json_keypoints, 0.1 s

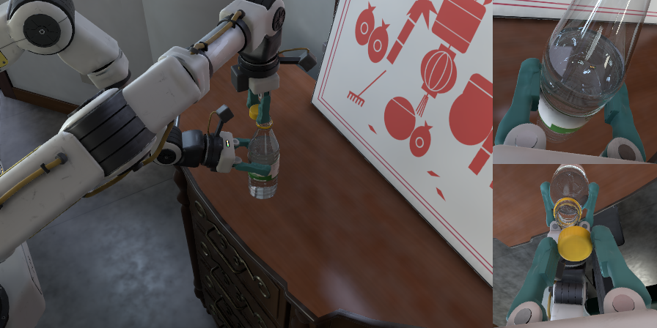R 604 -20 1163, 0 0 -100, -12 -99 0, 30. L 614 -16 1025, 88 -37 -30, -39 -92 0, 58. Camera 254 -620 1780, 32 59 -74, 87 -48 -1
{"right": {"points": [604.2, -20.0, 1282.9, 607.2, 4.4, 1162.8, 601.3, -45.0, 1163.0]}, "left": {"points": [508.6, 27.8, 1060.5, 599.4, -52.2, 1024.7, 629.4, 19.6, 1024.8]}}

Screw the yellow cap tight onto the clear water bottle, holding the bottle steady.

{"right": {"points": [604.4, -20.0, 1282.6, 606.7, -0.4, 1162.6, 602.0, -40.3, 1162.7]}, "left": {"points": [497.7, 23.7, 1052.8, 589.7, -53.8, 1017.6, 617.5, 12.8, 1017.7]}}
